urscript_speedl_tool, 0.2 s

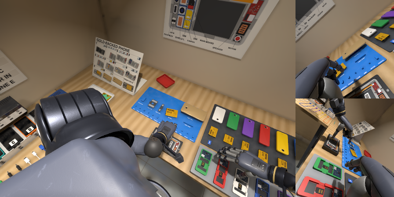R 361 626 129, -19 97 18, -70 -26 67, 96, tips 15 -12 123, 21 106 124, 4 106 125, -13 107 122, -28 104 102. L 118 645 285, 16 96 24, -53 29 -80, 64, tips 15 9 124, 15 -96 125, 6 -44 75, -10 -40 66, -22 -39 60. Base. Head 51 51. Camera 716, 0 78 63, 100 0 0

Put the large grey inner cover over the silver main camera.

speedl(in_tool([0.000, 0.000, 0.000, 0.00, 0.00, 0.00]), a=5) # right
rq_move(0) # right
set_thumb([0.000, 0.000, 0.000]) # right
set_index([0.000, 0.000, 0.000]) # right
set_middle([0.000, 0.000, 0.000]) # right
set_ring([0.000, 0.000, 0.000]) # right
set_little([0.000, 0.000, 0.000]) # right
speedl(in_tool([-0.047, -0.033, 0.008, -0.34, 0.16, 0.57]), a=5) # left
rq_move(130) # left
set_thumb([0.000, -0.020, -0.004]) # left
set_index([0.000, 0.026, -0.041]) # left
set_middle([0.000, 0.000, 0.000]) # left
set_ring([0.000, 0.000, 0.000]) # left
set_little([0.000, 0.000, 0.000]) # left
set_base([0.000, 0.000, 0.00])
set_head([0.00, 0.00])
